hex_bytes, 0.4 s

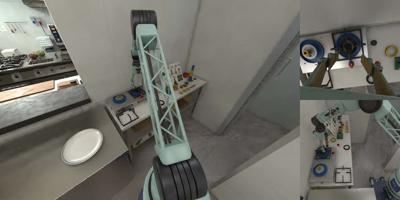R -135 591 1013, -1 100 -1, 93 2 35, 98. Base. Camera 758, 0 62 78, 100 0 0

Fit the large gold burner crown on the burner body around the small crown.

898CE08488077FC7B2720800800800
